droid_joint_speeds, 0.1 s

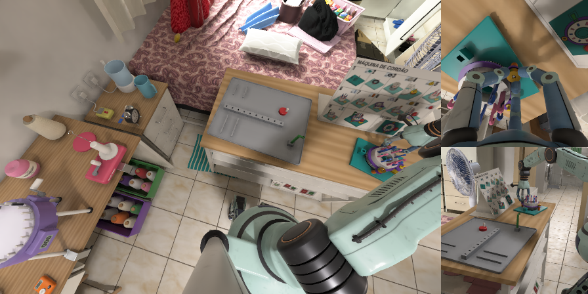R joints 43 64 45 6 66 34, 484 -473 63, 0 1 -100, 18 -98 -1, 18, tips 0 -18 146, 15 7 146, -12 11 145. Torso joints 280. Base. Camera 27 224 704, 35 10 -93, 26 -96 0

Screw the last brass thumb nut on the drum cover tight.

[0.01, 0.02, -0.05, 0.00, 0.03, 0.08, 0.88, 0.000, 0.021, -0.020, -0.031, -0.009, -0.040, 0.030, -0.020, -0.040, 0.000, 0.000, 0.000, 0.00]
